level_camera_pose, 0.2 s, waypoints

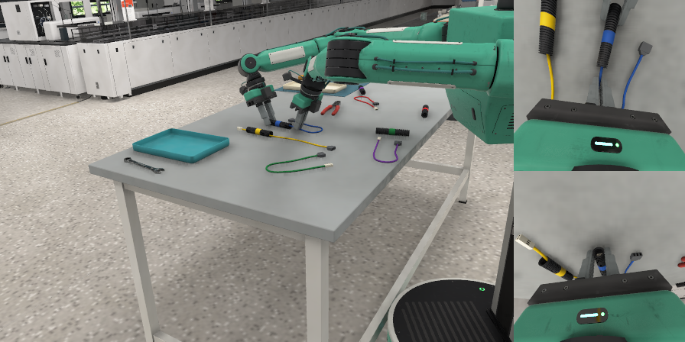R 20 451 1511, 31 90 -30, 69 0 73, 20. L 112 446 1427, -29 92 26, 64 -1 77, 4. Base. Camera 466, -2 39 92, 100 6 0
R505613628531590470569500573020 L528612607471592526564499577004 B500500500

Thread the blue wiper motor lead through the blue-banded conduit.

R505613628531590470569500573000 L528612607471592526564499577000
